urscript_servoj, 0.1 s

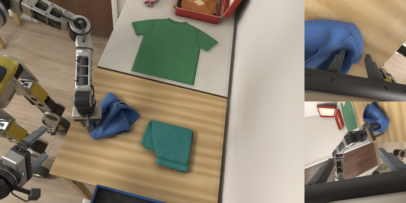R joints 91 86 -93 105 -28 62 -169, 402 -254 1106, 16 89 -42, -7 -41 -91, 110. L joints 73 3 -100 72 77 -75 0, 434 -41 828, 0 0 -100, -95 -31 0, 49. Torso joints 453. Base. Camera 729 -440 1836, -5 50 -86, 97 23 8
servoj([1.5894, 1.4989, -1.6305, 1.8409, -0.4802, 1.0870, -2.9506]) # right
rq_move(0) # right
servoj([1.2780, 0.0492, -1.7489, 1.2612, 1.3466, -1.3051, 0.0085]) # left
rq_move(141) # left
set_torso([0.453])
set_base([0.000, 0.000, 0.0000])

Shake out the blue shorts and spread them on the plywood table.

servoj([1.5888, 1.4983, -1.6309, 1.8399, -0.4796, 1.0871, -2.9518]) # right
servoj([1.2558, 0.0376, -1.7681, 1.2299, 1.3343, -1.2763, -0.0008]) # left
